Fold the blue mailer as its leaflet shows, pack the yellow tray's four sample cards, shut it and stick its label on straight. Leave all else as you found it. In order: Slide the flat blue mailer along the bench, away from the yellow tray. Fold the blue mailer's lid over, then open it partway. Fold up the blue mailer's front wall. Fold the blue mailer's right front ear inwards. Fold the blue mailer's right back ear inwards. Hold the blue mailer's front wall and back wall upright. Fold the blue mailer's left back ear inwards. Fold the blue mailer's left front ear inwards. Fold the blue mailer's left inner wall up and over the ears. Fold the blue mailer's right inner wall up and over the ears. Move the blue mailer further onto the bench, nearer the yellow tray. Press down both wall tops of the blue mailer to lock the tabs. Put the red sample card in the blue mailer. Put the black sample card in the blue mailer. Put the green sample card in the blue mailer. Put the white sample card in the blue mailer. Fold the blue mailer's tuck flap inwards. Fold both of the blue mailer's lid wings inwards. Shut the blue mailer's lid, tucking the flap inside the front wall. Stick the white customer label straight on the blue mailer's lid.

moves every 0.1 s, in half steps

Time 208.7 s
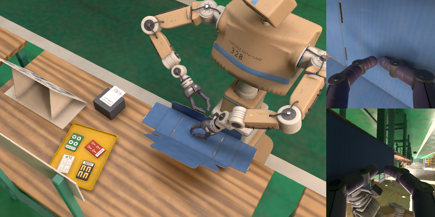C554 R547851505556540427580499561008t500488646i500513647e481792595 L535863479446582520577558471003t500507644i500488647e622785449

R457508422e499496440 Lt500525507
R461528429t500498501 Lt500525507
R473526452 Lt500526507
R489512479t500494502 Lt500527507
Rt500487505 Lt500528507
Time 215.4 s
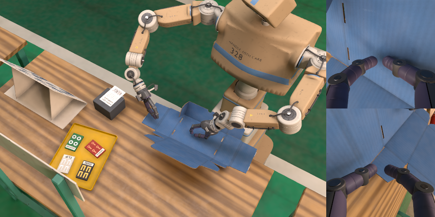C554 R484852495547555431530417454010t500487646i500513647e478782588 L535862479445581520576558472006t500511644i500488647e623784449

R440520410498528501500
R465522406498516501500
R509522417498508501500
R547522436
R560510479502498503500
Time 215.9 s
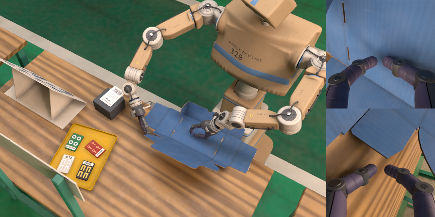C554 R479858473537554425524416451010t500487646i500513647e484791569 L535862479445581520576558472006t500511644i500488647e622784449

R557498519505490504500
R548488546505486504500
R548488559505482504500i500499500e481472535
R555494561503482500500
R556492553499488498500
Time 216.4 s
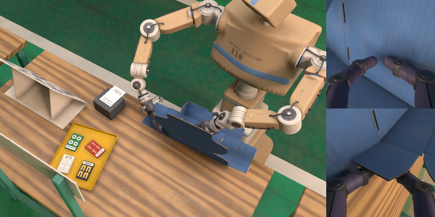C554 R492857484544558431532418452009t500487646i500513647e480785579 L535862479445581520576558471007t500511645i500488647e623784449

R564494537499488498500i500499500
R566492517500486500500
R566488494500488500500 Lt500527506
R562484472
R551486451i500502500
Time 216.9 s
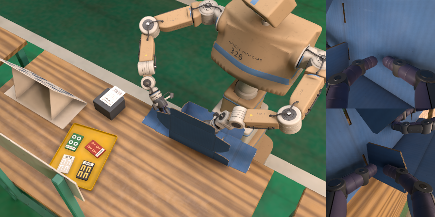C554 R509855487550557435535418455007t500487646i500511646e480785582 L535862479445581520576558472007t500511644i500488647e623784449

R538492438504504502500
R520502431506512505500i500503501e517502437
R508506431506518505500e519502440
R503504458
R502500486501506502500
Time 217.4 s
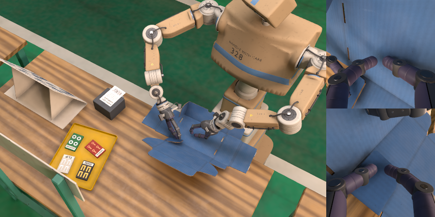C554 R513856470544561434533421449010t500487646i500513647e483786568 L535862479445581520576558472006t500511644i500488647e622784449

R500498500i500499500
hold
hold
R502496503500498500500
R502492526497492500500
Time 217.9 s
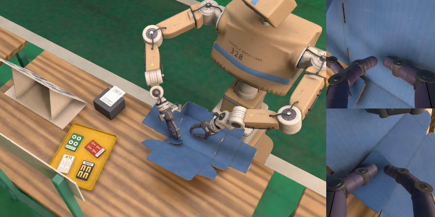C554 R513855471543561434533421448009t500487646i500512647e483786568 L535862479445581520576558471006t500511644i500488647e622784449

R502488552495486496500
R491490570494486495500
R475498580495488496500
R462504575
R452502572
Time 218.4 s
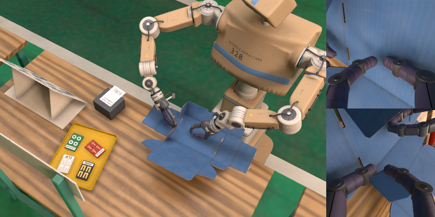C554 R508855488550557435536418455009t500487646i500512647e479784583 L535862479445581520576558471006t500511644i500488647e622784449

R446484574
R449464572
R469470544e496474534 Lt500527507
hold
R502496499
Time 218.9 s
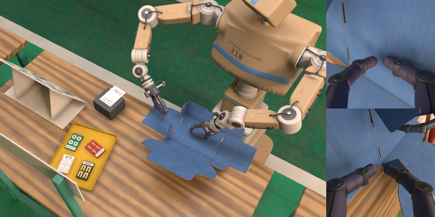C554 R497850502551557436536418455009t500487646i500512647e478779595 L535862479445581520576558471006t500511644i500488647e623784449

hold
R503496500495494504500t500494500i500506500
R502494496476466524500t500482500i500518500
R501494492456436544500t500472500i500529500
R500494490446422554500t500466500i500536500
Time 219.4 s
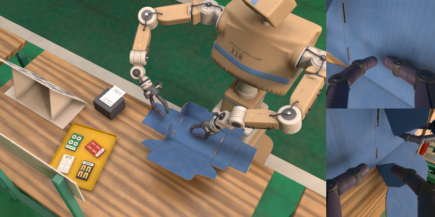C554 R497850502557555439557420481041t500470646i500527647e478778591 L535862479445581520576558472006t500511645i500488647e623784449

R501492492443422554500t500464500i500539500
R503492490442422555500t500463498i500536498
R504494489443420557500t500465490i500539488
R507494490447426553500t500466481i500539481
R510494490453434547500t500476483e512482453
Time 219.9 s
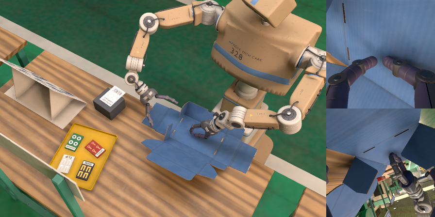C554 R497849499567559456570468563126t500412638i500587639e479773575 L535862479445581520576558472006t500511645i500488647e623784449

R511494489459446539500e509492465
R511496489469460529500t500495495
R513496487479472521500
R514500489488482514500i500501499
R520514490495490506500
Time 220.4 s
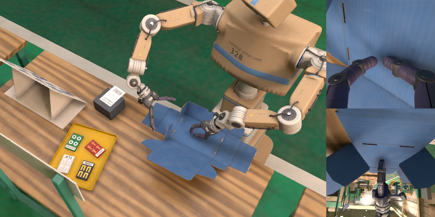C554 R500849496566565463546503589126t500398626i500602629e481770569 L535862479445581520576558471006t500511644i500488647e622784449

R523530487
R531548484
R533556484
R533548484 Lt500527506
R532532486
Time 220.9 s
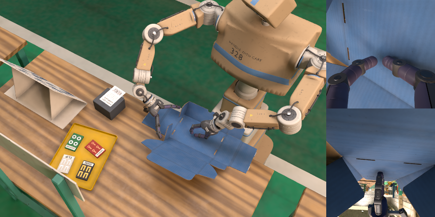C554 R507861492567565464545504589126t500398626i500602629e484779563 L535862479445581520576558472006t500511644i500488647e622784449

R527520486
R525514490
R523510500
R522504509
R521502511502504499500
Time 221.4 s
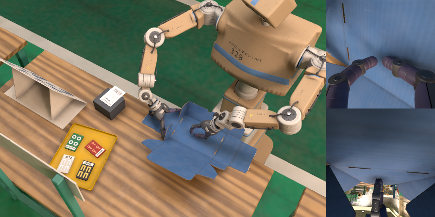C554 R513866491566566464545504589126t500398626i500602629e485781562 L535862479445581520576558471006t500510644i500488647e622784449

R523500507503504498500t500501500
R517498502 Lt500528507
R511496501503500500500
hold
R506498501
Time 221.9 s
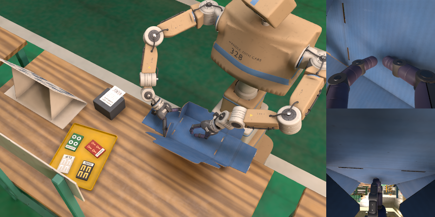C554 R516866492566566463548502588126t500399626i500603628e484781563 L535862479445581520576558471006t500511644i500488647e623784449

hold
Rt500504503i500495504
R506494501500500500500t500512509i500482513
R506490501502500499500t500520513i500468518
R506488501502500499500t500523513i500465518
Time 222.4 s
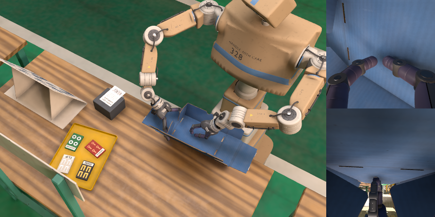C554 R515865492566565463548501588126t500407633i500592636e484781563 L535862479445581520576558471007t500511644i500488647e623784449

R507490500t500521511i500466515
Rt500526512i500461511
Rt500524511i500462510
R509498495502502499500i500462510
Rt500524510 L510514503
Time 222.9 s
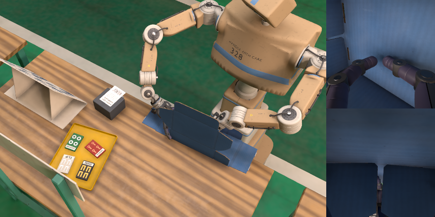C554 R515864492566565462549501587126t500414637i500586638e484780564 L535862479446582520576558471007t500511645i500488647e623784449

L511504501t500527506
L516486501
L528454494
L539428482t500518504e532448473
L553420474t500498500e552444465
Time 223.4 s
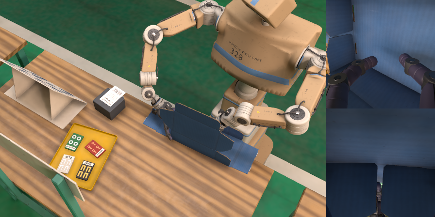C554 R516864491566565462549501587126t500413638i500585639e484780564 L541851476446582520577557471032t500536651i500488647e627778445

L567434469t500481497e564456466
R502500503503500500500 L582446459t500480496e586464464
L592456452t500486496e597472468
L591468448e594480475
L583482447501498502500t500497499e595488485
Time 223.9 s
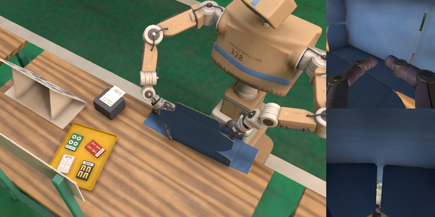C554 R516864491566565462549501587126t500413638i500585639e484780564 L563840464446582519577558472010t500514646i500488647e650769436

L570498441503492508500
L560510431504484515500
L551524423504474522500
L544532413505468529500
L536542406506462534500
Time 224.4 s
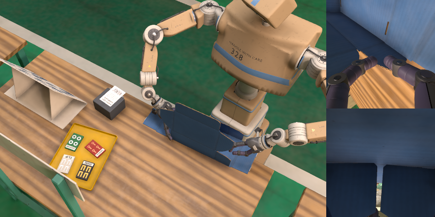C554 R516864491566565462549501587126t500413638i500585639e484780564 L576845442428569509568572490009t500513646i500488647e678777437

L528546412506462534500
L517532444501474522500
L507510480
Rt500524509i500462510 L500498500500498503500
hold
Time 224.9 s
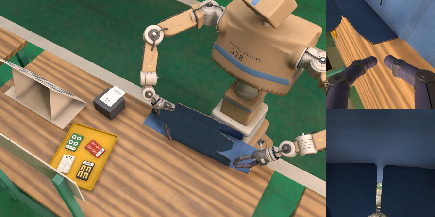C554 R516864491566565462549501587126t500413638i500585639e484780564 L579850432419559499559581501009t500513646i500488647e686784441

hold
hold
R501500502
hold
L498498504
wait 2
L501496502
hold
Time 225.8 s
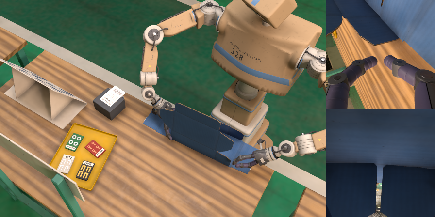C554 R516864491566565462549501587126t500413637i500585639e484780564 L579850432419559499559581501009t500513646i500488647e686785441

R506500508502502499500 L497498500500502500500
R512500519502508499500 L490498497500508500500
R511498521503510498500 L490496497498510501500
R507498515
R503498508503502500500
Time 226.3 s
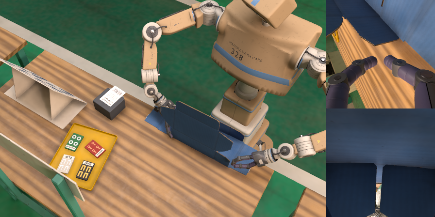C554 R518864494564565459553501585126t500412637i500584639e482780568 L577850432419558503558581498009t500513646i500488647e685785441

hold
hold
hold
L469510483e456504489
L438520472
L428516502
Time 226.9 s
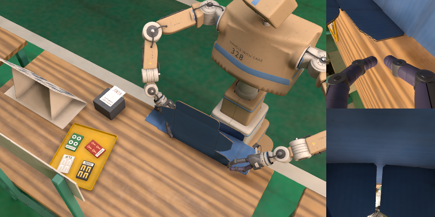C554 R518864494563566460553501585126t500413637i500584639e482780568 L571853428419558503558581498009t500513646i500488647e677786439

L444510546
L486512564499502498500
L528514562500506500500
L538510562501508502500
L524504567501510504500
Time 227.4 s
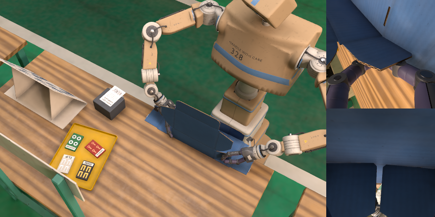C554 R518864494564566460553501585126t500413637i500584639e482780568 L569857442419558506558581496009t500513646i500488647e676790440

L501502570500514503500e496506501
Rt500523509i500461510 L482500569500516500500
L462498559500512500500
L447496549
L432496527500496497500i500497501
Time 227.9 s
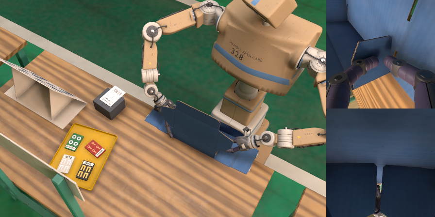C554 R518864494564566460553501585126t500413637i500585639e482780568 L562857458419558514557582490006t500513646i500490646e669793440

L428496508498488494500i500497501
L444494496498486494500i500496501
L465494491499486496500
L485496494499492496500i500497501
hold
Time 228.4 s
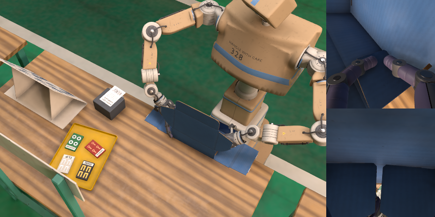C554 R518864494563566459553501585126t500412637i500584639e482780568 L550857458421561506561579496009t500513646i500487646e656794440

L502498499500498500500i500498501
L506498501501500502500e499494498
L518498507501506504500
L537498512499514506500
L562498508500514507500
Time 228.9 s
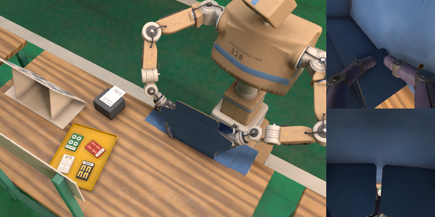C554 R518864494563566459553501585126t500412637i500584639e482780568 L553857459420560509559580493010t500513646i500486647e660793439

L580498496502512506500
L591496483i500501500
L593488476
L596474484
L600464496500500503500
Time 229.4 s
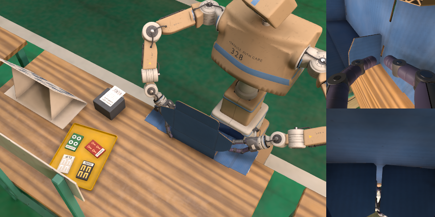C554 R518864494563566459553501585126t500412637i500584639e482780569 L577854455419558514557582490009t500513646i500487647e684788441

L605472515502500506500
L605488538502502509500
L584498567
L556504586501500504500
L510512585e497518502
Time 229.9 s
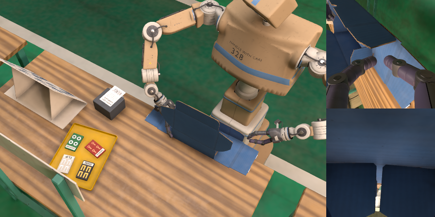C554 R518864494563566459553501585126t500412637i500584639e482780568 L601851468417553514553585491009t500513646i500487647e706783452

L468520567
L444518533500502500500
L439512499
L444510470499502498500
L453510455499504496500
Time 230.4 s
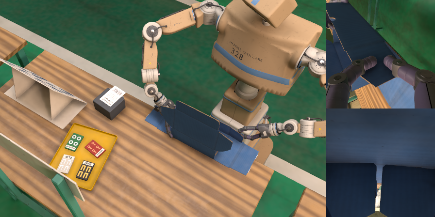C554 R518864494563566459553501585126t500412637i500584639e482780568 L588856473417553515552585490009t500513646i500487647e693792446

L445504459500504497500
L436500476500506497500
L432498500498512494500i500499500e422500474
L432496520497516492500i500499500e413496476
L441494541494524489500e411490480
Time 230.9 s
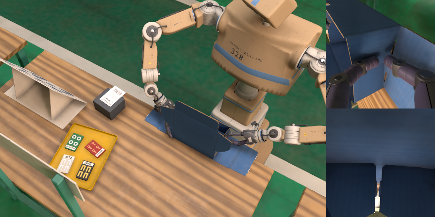C554 R518864494563566459554501584126t500412637i500584639e482780569 L572857469421557522555582485006t500513646i500490646e676792440

L454494555495532486500i500496501e408484485
L472494559493536485500
L489496551493534485500i500497501
L500496533495522491500
L503498513498508497500i500498501
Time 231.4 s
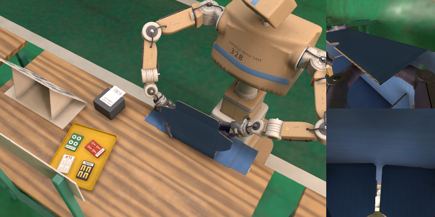C554 R518864494564566460553501585126t500412637i500584639e482780568 L565857482436567539557575465009t500513646i500487647e658787438

L502498503
L502498499
L502498496501496502500
L505498486502488503500
L515500461506472511500i500501500
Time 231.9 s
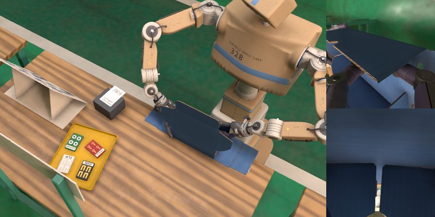C554 R518864494564566460553501585126t500412637i500584639e482780568 L565857481435566537557575468010t500513646i500486647e659788438

L531500436507458520500
L556500434506462518500
L573496441504474512500
L581476448502488506500e589468514
L577460453500496503500
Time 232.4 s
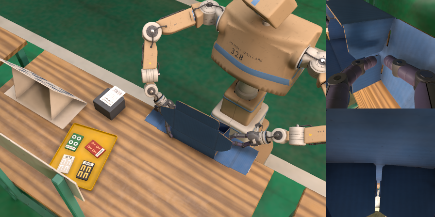C554 R518864494564566460553501585126t500412637i500584639e482780568 L580855464420556520554583487009t500513646i500487647e685789442

L549470472
hold
hold
hold
L548492513497504512500t500506500i500495499
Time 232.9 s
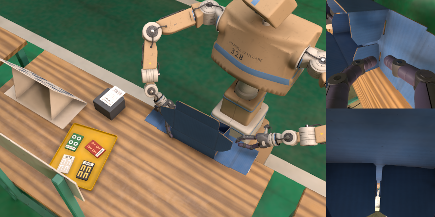C554 R518864494564566460553501585126t500412637i500584639e482780568 L586852460419556520554583487009t500513646i500487647e692785443

L598488526494508525500t500516500i500485499
L614488531492510529500i500486500
L599494527493508523500t500509500
L576510520497504515500
L557530514499502508500
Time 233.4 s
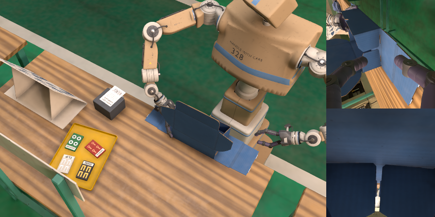C554 R518864494564566460553501585126t500412637i500584639e482780568 L610851466411540523536591479039t500528646i500473647e712780456

L539564511
L525596506
L508610494
L491606482e435578482
L477582467499500498500
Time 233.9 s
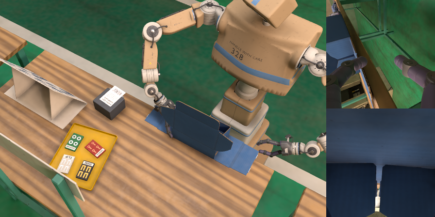C554 R518864494563566460553501585126t500412637i500584639e482780568 L615875465411538524534592479039t500528646i500472647e702795453

L469554453
L466532446
L468510449498498497500
L483478465493498490500
L497448480489498483500
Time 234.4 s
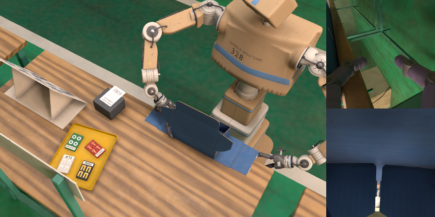C554 R518864494564566460553501585126t500412637i500584639e482780568 L608882453412541523536590477039t500528646i500472647e694800450

L505422491485498474500
L505408494481500469500
L500410493480504467500
L489418489480504465500
Rt500525510i500463510 L473426481479504460500
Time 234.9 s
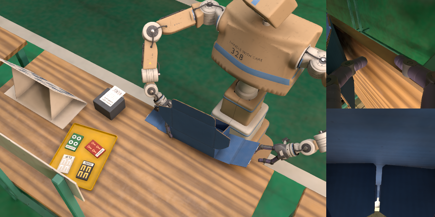C554 R518864494563566459554501584126t500412637i500584639e482780568 L608861449427567514559572463039t500528646i500473647e703780449

L462430476480504457500e436454456
L456434479481504459500e409446447
L454436483482504461500
L449438486484502462500
L447442490483502465500i500499500
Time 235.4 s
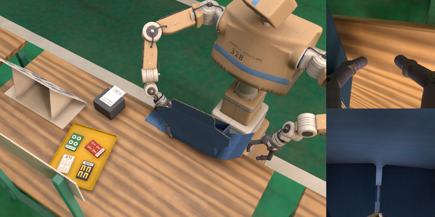C554 R518864494563566459554501584126t500412637i500584639e482780568 L598845443455589502578540451039t500528646i500473647e681766438

L465462497489500476500
Li500498499
L500496503499500498500
hold
Rt500518508i500473509 L498496504499500498500i500498500
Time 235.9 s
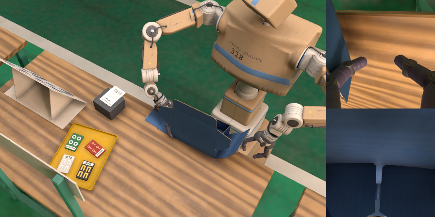C554 R518864494563566459553501585126t500412637i500584639e482780569 L593841442465594498581529449039t500528646i500472646e669760436

Rt500506503i500491504 L487482510497500492500
Rt500499500i500501500 L477468513492500486500i500499501
L469464519489500483500
Rt500501500 L464468522491500485500
R501498502t500502501 L460472526489500486500e410462521
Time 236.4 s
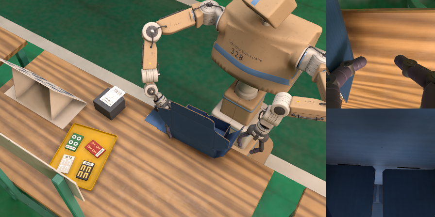C554 R518864494564566460553500585126t500408635i500587638e482780568 L587834445475596491584517448040t500528646i500472647e654752438

Ri500497501 L458478527489500486500e408456531
Rt500504502 L456482531492500486500e411458538
Ri500496501 L452486532493500488500e413462544
Rt500505503i500495502 L447490536494500489500e413468552
Rt500502502i500497502 L447492536494500492500e421482551
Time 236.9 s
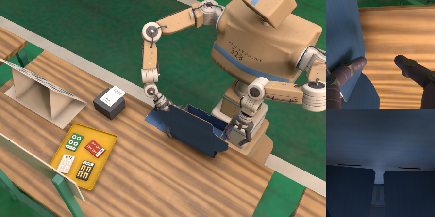C554 R518864494564566460553500585126t500409635i500587637e482780568 L574831453487598484585502447040t500528646i500472647e630741449

Rt500507504i500489506 L468494524
Rt500514507i500478509 L490496510
Li500499500
Rt500511506i500482508
Rt500509505i500487506
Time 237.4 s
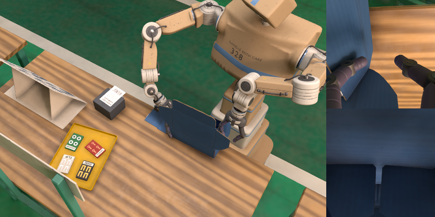C554 R518864494564566460553500585126t500411636i500584639e482780568 L570830456489598482585500447039t500528646i500473647e624741453

Rt500508504i500488505
Rt500506503i500491504 L503498500
Rt500504502i500494503 L504498499
Ri500495503
L504498499
hold
